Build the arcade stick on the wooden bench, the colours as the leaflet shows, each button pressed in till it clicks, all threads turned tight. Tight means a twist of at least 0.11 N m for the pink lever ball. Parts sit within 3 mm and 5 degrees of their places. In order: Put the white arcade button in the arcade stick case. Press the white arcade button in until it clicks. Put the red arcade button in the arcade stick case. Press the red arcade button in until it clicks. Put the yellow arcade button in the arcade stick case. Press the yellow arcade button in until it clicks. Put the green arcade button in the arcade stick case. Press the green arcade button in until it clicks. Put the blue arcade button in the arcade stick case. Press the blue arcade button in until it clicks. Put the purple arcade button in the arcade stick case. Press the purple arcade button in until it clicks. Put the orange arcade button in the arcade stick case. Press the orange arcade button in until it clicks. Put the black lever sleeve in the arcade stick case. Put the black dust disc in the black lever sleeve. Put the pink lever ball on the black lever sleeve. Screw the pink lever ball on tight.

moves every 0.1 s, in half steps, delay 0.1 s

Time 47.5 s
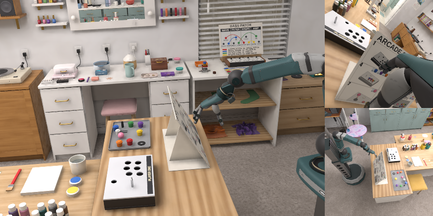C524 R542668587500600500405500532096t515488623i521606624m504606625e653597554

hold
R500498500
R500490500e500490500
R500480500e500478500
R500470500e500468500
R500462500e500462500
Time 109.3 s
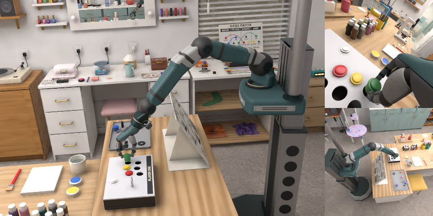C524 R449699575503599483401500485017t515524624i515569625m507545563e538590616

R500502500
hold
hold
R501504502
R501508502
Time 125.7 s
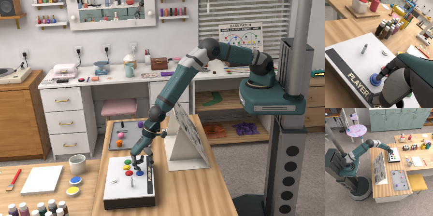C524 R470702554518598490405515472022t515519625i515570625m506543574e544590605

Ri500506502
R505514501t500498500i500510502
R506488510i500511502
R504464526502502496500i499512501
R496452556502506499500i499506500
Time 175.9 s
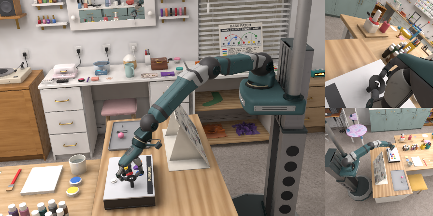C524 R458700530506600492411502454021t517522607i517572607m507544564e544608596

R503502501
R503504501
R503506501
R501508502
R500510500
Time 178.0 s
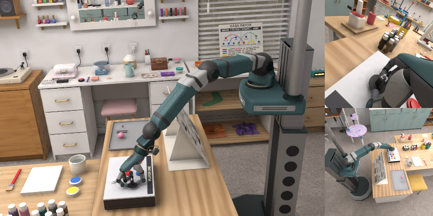C524 R459709530510596473403504477020t517523606i517571607m507544564e543612597

R500502500t500499500i500501500
Rt500496500i500503499
Rt499495501i500505500
Rt499494501i499505501m500499504
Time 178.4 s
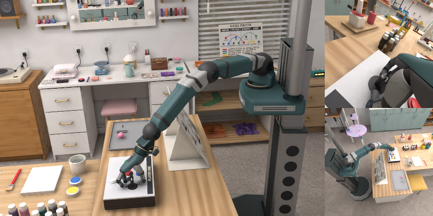C524 R459709530510596474403504477023t517520607i517573606m507544564e543613597

Ri499504501m500500506
Rm500499507
Rm500500506
hold
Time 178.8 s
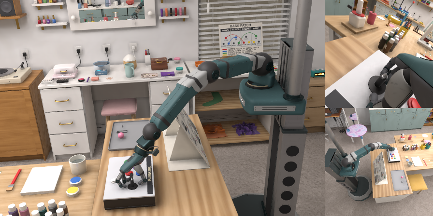C524 R459709530510596474403504477030t516516607i516578607m507543571e543613597

hold
hold
R500466500
R500432500
R501418502
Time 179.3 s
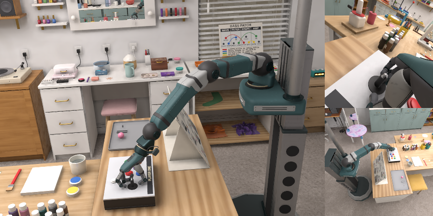C524 R459707530510596474403504477030t516516607i516578607m507543574e543611597

R501430502
R500458500
hold
hold
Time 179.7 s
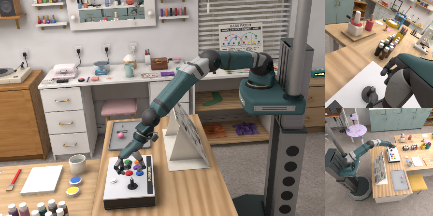C524 R459693530510596474403504477030t516516607i516578607m507543574e545600598

R500500500
hold
Rt501498504i499503506
Rt502491512i498512514
Rt501482516i499521516
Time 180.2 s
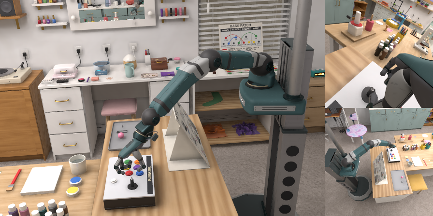C524 R459693530510596474403504477031t516515608i516579609m507543574e545600598

Rt496477511i500522509
Rt499483504
Rt499490499
hold
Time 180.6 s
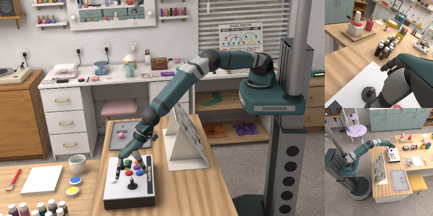C524 R459693530510596474403504477069t515491624i515605624m507543574e545600598

hold
R495500531501502502500t499509501i500495501
R488500565504504502500t499517501i500489501
R484500594504506502500t500516501i500487501
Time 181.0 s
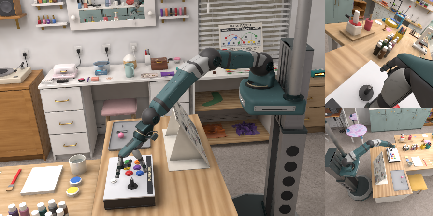C524 R458693532510596474403504477069t515490623i515604624m507543574e544599599

R483502604507506503500t500512500i500487500
R482502606507506503500t500513500i500487500
R478502608507506503500t500507500i500487500
R479502610507508500500t500506500i500494500
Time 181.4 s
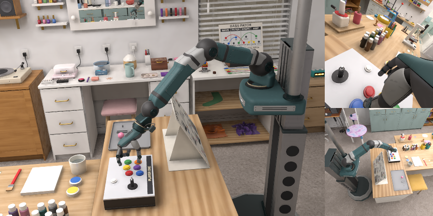C524 R454694555506597478402502483038t515511624i515584625m507543574e542591607

R479504610507508500500t500503500i500495500
R479502610508508502500i500497500
R481504612508508502500t500498500i500499500
R479506613508508502500t500503500i500496500
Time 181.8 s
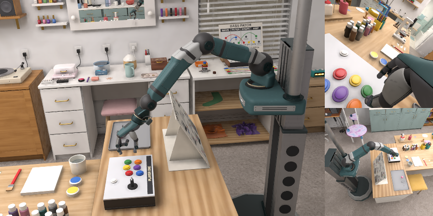C524 R450694578503598482401501488031t515515624i515578625m507543574e540586617

R479508610508508502500t500502500i500499500
R479512610507508500500t500504500i500496500
R479514610507510500500t500501500i500501500
R479516610507510500500
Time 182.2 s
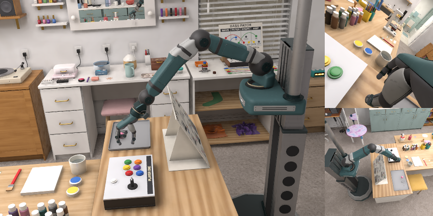C524 R446696601501599488400501494027t515517624i515575625m507543574e538585627

R481518609507508500500
R479520610508508502500
R479520610508508502500
R481520609507508500500
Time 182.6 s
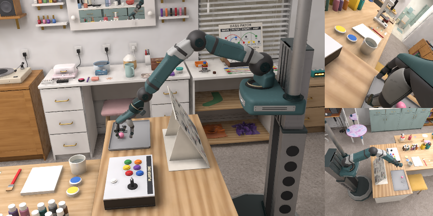C524 R442700624500600492400500501028t515517624i515577625m507543574e535587636

R480518607507508500500
R480518607507508500500
R481518605507508500500
R484516591504506500500
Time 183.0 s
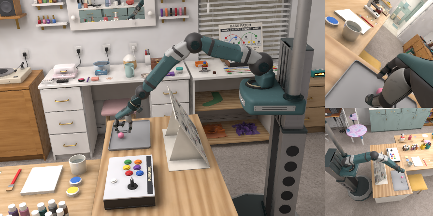C524 R437704646500600497400500507028t515517624i515577625m507543574e532592646

R488512570504506500500
R495506538
hold
hold
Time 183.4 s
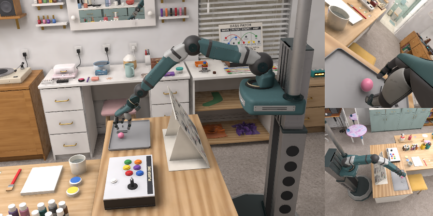C524 R435706658500600500401500510028t515517624i515577625m507543574e531597653

hold
R499500503
hold
hold
hold
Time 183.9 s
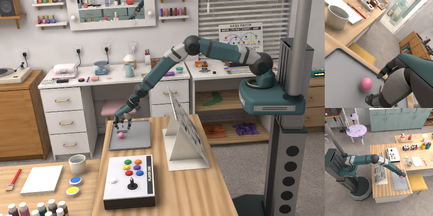C524 R435706659500600500401500510028t515517624i515577625m507543574e531597653

hold
hold
R499498498
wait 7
R503502501
hold
R500500500
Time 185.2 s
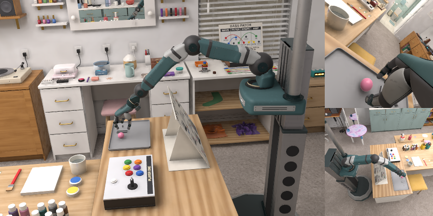C524 R436707658500600500401500510028t515517624i515577625m507543574e531597653

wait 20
R500498500
hold
hold
hold
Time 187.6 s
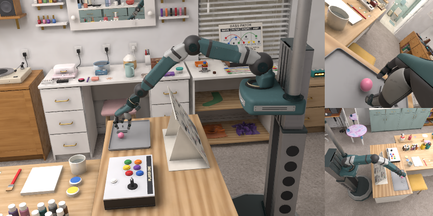C524 R435706658500600500400500510028t515517624i515577625m507543574e531596653

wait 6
R492524498500498500500
R484548496
R483554494
R485542495
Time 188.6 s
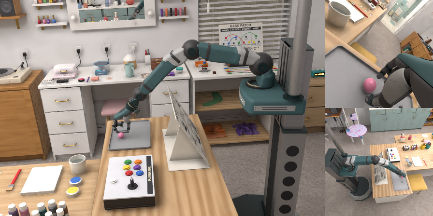C524 R433713658500600500400500509028t515517624i515577625m507543574e530602653

R492524498
hold
hold
hold
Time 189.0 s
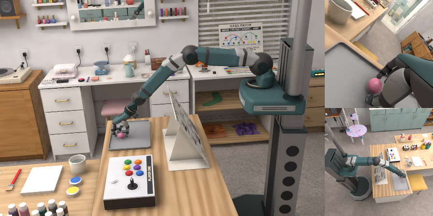C524 R432717657500600500400500509028t515517624i515577625m507543574e529608652

Rt500506500i500494500
Rt500512500i500488500
Rt500502500i500497500
Rt500505499i500496499m500500499
Rt500508498i501493498m500500497
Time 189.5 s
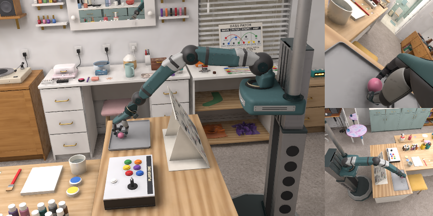C524 R432717657500600500400500509018t515524625i515570626m507543574e529608652

Rt501509498
R500498500i501493499m500500497
R500488500m500500497
R500476500t501506499m500500497
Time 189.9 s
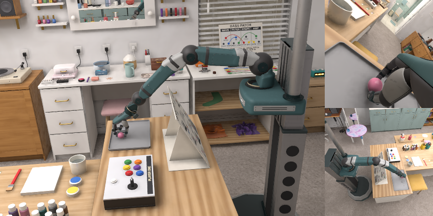C524 R432717657500600500400500509017t515525624i515569625m507543571e529608652

R500462500m500500497
R500452500
R500456500m500500497
R500464500
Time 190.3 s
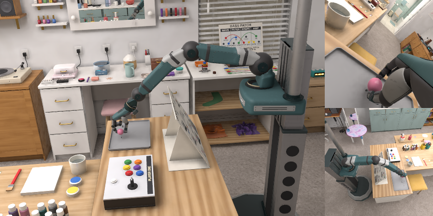C524 R432710657500600500400500509017t515525624i515569625m507544567e530602652

R500480500m500500497
hold
hold
Rm500501499
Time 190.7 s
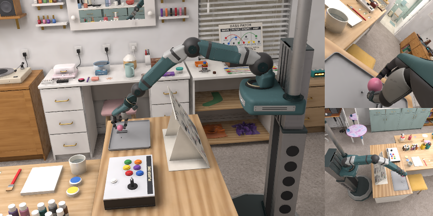C524 R432705657500600500400500509017t515525624i515569625m507544564e531599652

R501498495500498500500
R507492468500494500500
R513486439500490500500
R519482414500486500500
R522482401500484500500
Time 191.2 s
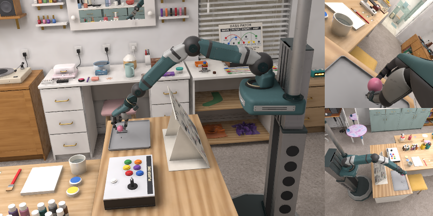C524 R433704651500600500400500505017t515525624i515569625m507545563e531596649

R523480393500482500500
R523478391499482498500
R523480391499484498500
R523480391499482498500
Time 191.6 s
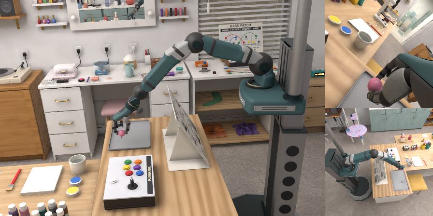C524 R437700632500600501400500494017t515525624i515569625m507545563e533590640

R523480391500482500500
R523480391500482500500
R523480391500482500500
R523478391500482500500
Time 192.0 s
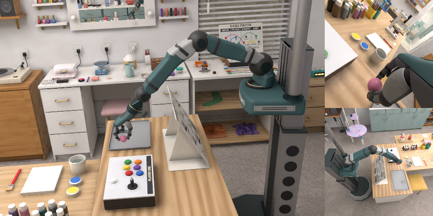C524 R442695607500600500402500480017t515525624i515569625m507545563e536586630

R523478391500484500500
R523480391500484500500
R523480391500484500500
R523480391500482500500
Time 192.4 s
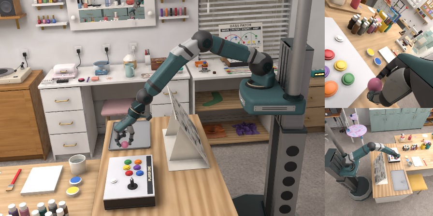C524 R447691585500600500405500467017t515525624i515569625m507545563e540585620

R524480392500484500500
R524480392500484500500
R526480391500484500500
R526478391500484500500
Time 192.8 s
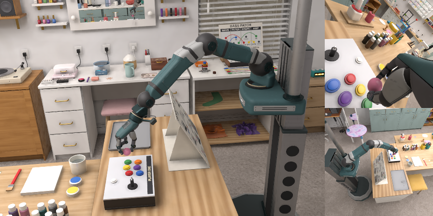C524 R452687562500600500410500456017t515525624i515569625m507545563e543586611

R524482392498484501500
R523488393498484501500
R520506409500488500500
R518524429500490500500
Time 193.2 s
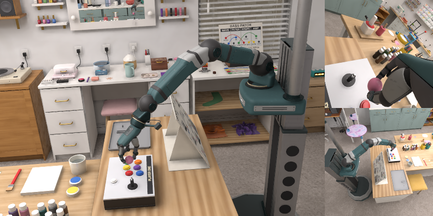C524 R457683540500600500416500445017t515525624i515569625m507545563e545592602

R510532459
R503528486
R501518497
R502512499498500501500
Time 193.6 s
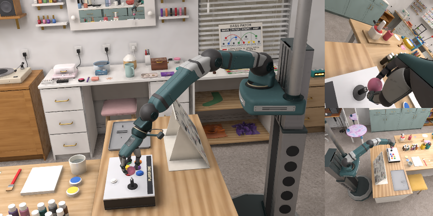C524 R459689530500600501419501441017t515525624i515569625m507545563e545600597

hold
hold
hold
hold
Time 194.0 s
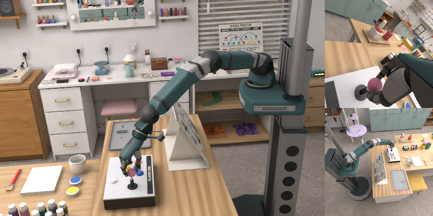C524 R459690530500600500419500442017t515525624i515569625m507545563e545601597

R500504500
R498508501
R498508501
R498506501
R500506500
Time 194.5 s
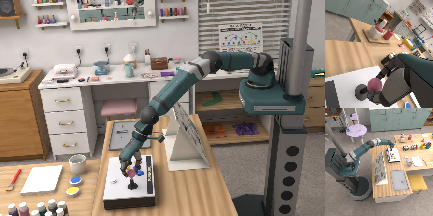C524 R459692530500600500419500442017t515525624i515569625m507545563e545602597

R500508500
R500508500
R500508500
hold
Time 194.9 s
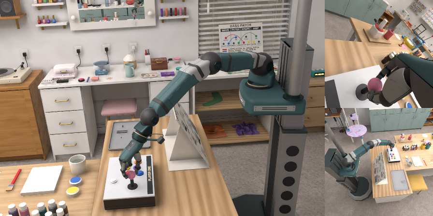C524 R458693530500600500419500442017t515525624i515569625m507545563e545603596

hold
Rt501508499i501492499m500500501
Rt500499500i500501500m500500502
Rt499495500i500505500m500500503
Rt495496500i505504500
Rt488500500i512500500m500500502
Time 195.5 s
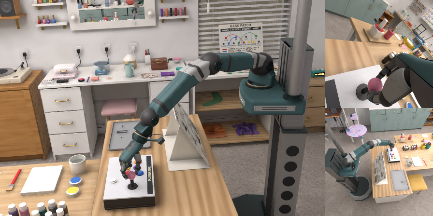C524 R458694530500600500419500442020t515523624i515571625m507544565e545603596

Rt483505500i516494500m500500502
Rt484509500i514492500
Rt492509500i507492500m500500502
Rt502510500i500491499
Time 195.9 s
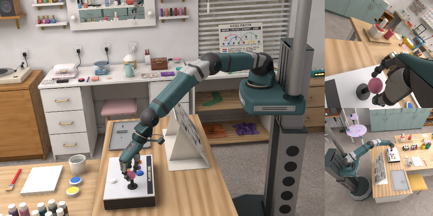C524 R458694530500600500419500442016t498525625i532568625m507544567e545603596

Rt508511499i495490498
Rt509507500i494492498
Rm500500501
Rt508504500i494495498
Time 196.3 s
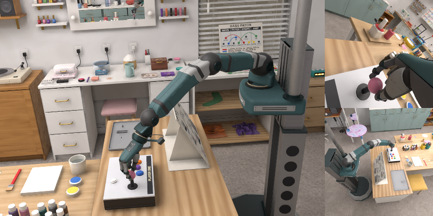C524 R458694530500600500419500442005t499533624i532562625m507544569e545603596

Rt510504499i494495498
Rt511504499i492496498
Rt512504498i491495498
Rt513505498i491495498
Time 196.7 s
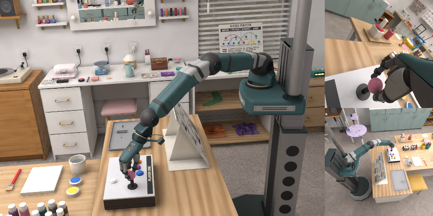C524 R458694530500600500419500442011t503529625i527565625m507544569e545604596

Rt512507498i492493498
Rt511509498
Rt506500500i496501500
Rt503497500i498503500
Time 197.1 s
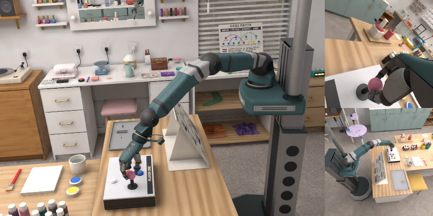C524 R458694530500600500419500442016t513525625i517568625m507544569e545604596

Rt502495499i499505499
Rt498496499i501504499
R501500502t491499500i509501500
Rt483504500i516496500
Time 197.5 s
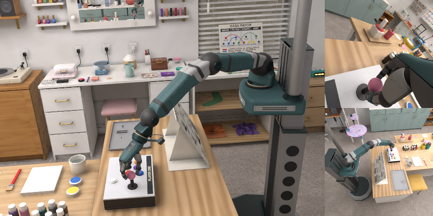C524 R458694530500600500419500442023t517521624i515573625m507544569e545603596

Rt481509500i518492500
Rt487510500i511491500
Rt497510500i503491500
Rt506510500i496490499
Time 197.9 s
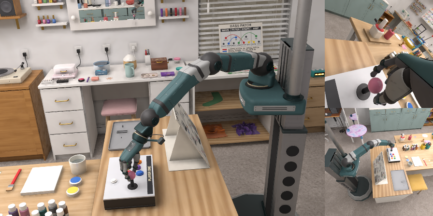C524 R459694530500600500419500442014t496527625i534567625m507544569e545603596

Rt508510499i493490498
Rt508505500i494494498
Rt508504500
Rt509503500i494495498
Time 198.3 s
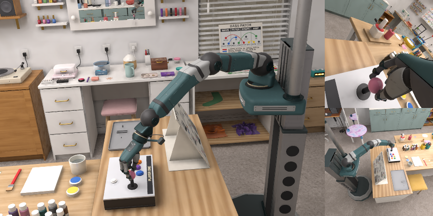C524 R459694530500600500419500442005t499533624i531562625m507544569e545603596

Rt511504499i493495498
Rt512504498i492496497
Rt512505498i491495498
Rt512506498i491494498
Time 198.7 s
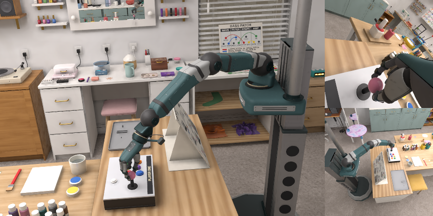C524 R459694530500600500419500442012t505529625i526566625m507544569e545603596

Rt511507498i492492498
Rt509508498
Rt504498500i497501500
Rt502495500i499504500
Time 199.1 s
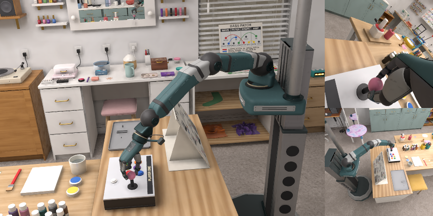C524 R458694530500600500419500442016t515526625i515569625m507544569e545603596

Ri499505500
Rt494497500i506503500
Rt486501500i514498500
Rt480506500i518493500
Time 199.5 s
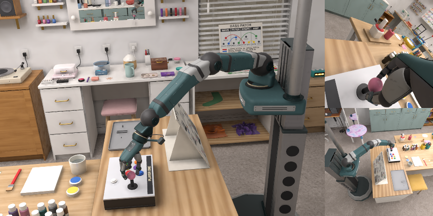C524 R459694530500600500419500442023t516521625i515574625m507544569e545603596

Rt483509499i514491499
Rt493510499i507491499
Rt503511500i499491499
Rt507511500i494490499
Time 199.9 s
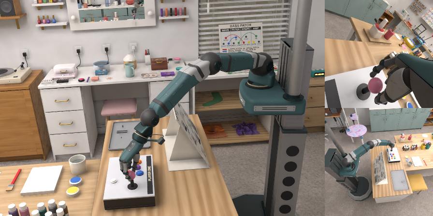C524 R459694530500600500419500442011t496529624i534565625m507544569e545603596

Rt508506500
Rt508504499i495494498
Rt509503500i494495498
Rt510503499i493496497
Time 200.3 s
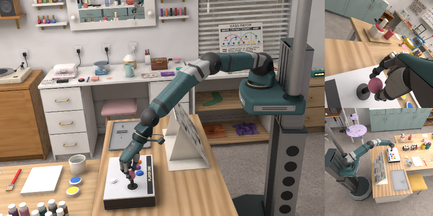C524 R459694530500600500419500442006t499532624i532562625m507544569e545603596

Rt511504499i492496498
Rt512504498i491495498
Rt512505498i491494498
Rt512507498i492493498
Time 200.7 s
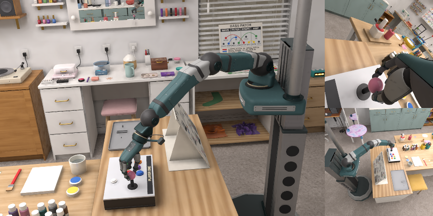C524 R459694530500600500419500442013t506528624i524567625m507544569e545603596

Rt510508498
Rt505499500i496501500
Rt503496500i498503500
Rt502495500i499504500
